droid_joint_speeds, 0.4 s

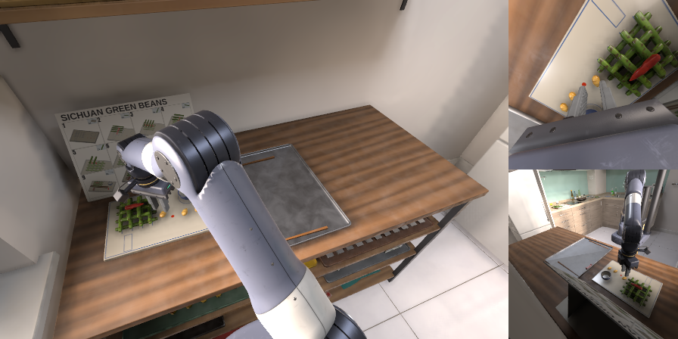R joints -29 51 64 0 66 60, 548 267 64, -1 0 -100, 52 86 -1, 26. Torso joints 505. Base. Camera 19 130 674, 68 -22 -70, -30 -95 0

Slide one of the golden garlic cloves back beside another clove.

[0.00, 0.13, 0.00, 0.00, -0.13, 0.19, 0.77, 0.000, 0.000, 0.000, 0.000]
